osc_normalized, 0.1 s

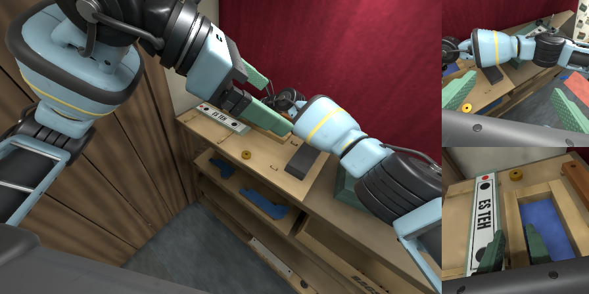R 756 49 42, 41 70 -58, 86 -51 0, 31. L 440 -9 295, 22 -79 -58, -96 -26 0, 110. Base. Camera 212 16 427, 67 14 -73, 20 -98 0

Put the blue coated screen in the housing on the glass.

[0.011, -0.007, 0.001, 0.000, 0.000, 0.000, 0.43, 0.000, 0.000, 0.000, 0.000, 0.000, 0.000, -1.00, 0.000, 0.000, 0.000]
